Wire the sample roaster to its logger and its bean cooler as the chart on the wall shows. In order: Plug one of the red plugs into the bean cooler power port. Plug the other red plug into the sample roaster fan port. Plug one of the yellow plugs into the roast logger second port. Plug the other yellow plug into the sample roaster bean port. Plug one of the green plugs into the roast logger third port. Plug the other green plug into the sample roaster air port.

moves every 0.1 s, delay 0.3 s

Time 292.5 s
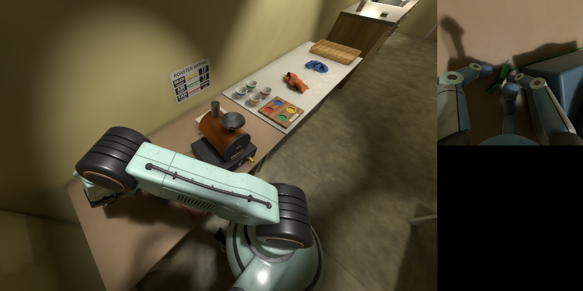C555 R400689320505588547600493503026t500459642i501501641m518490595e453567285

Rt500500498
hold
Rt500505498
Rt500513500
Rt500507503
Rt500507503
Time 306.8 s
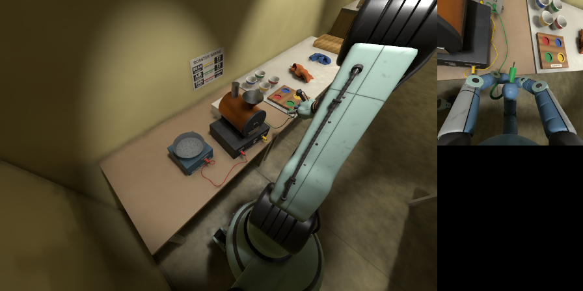C555 R596633394482573566596500527012t500490641i499511644m518490595e565524314

R498538478501495501500
R497538477500495501500
R492536477500496500500
R487532479500497500500
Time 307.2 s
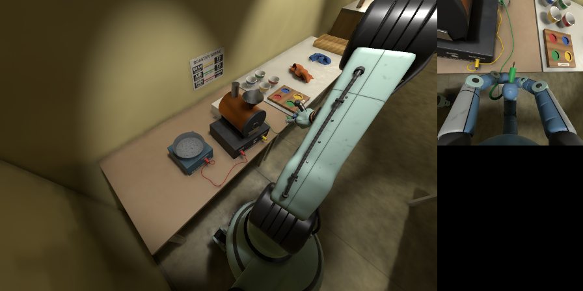C555 R596646387479573565595500532012t500490641i499511644m518490595e573529318

R482529480500496500500
R479526482500496500500
R476524484500496500500
R475523485500496500500
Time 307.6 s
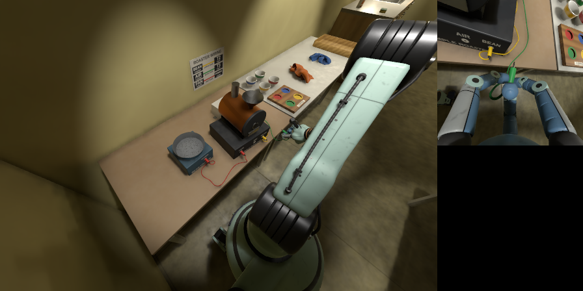C555 R591662377474572564593500537012t500490641i499511644m518490595e580537323

R475520488499496500500
R476517492499497500500
R477514497
R479512501500499500500
